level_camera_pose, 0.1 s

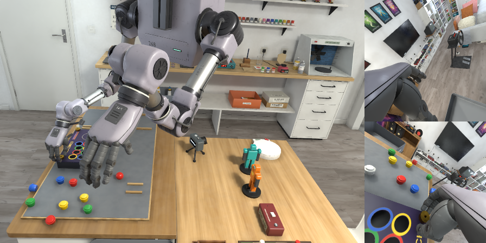R -508 774 994, 0 100 2, -25 2 -97, 30, tips 15 25 124, 22 69 126, 5 70 125, -11 41 66, -27 38 59. L -132 361 453, 0 100 0, 58 0 82, 96, tips 15 12 123, 26 -105 124, 5 -106 125, -16 -106 122, -40 -102 103. Base. Camera 1723, 3 48 87, 100 -7 0
R373694498500600502475502403030t500500500i500500500m500500500r500500500l500500500 L467590363500600500558500582096t500500500i500500500m500500500r500500500l500500500 B500500500

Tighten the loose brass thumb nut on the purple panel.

R373693498500600500523500403030i500500499
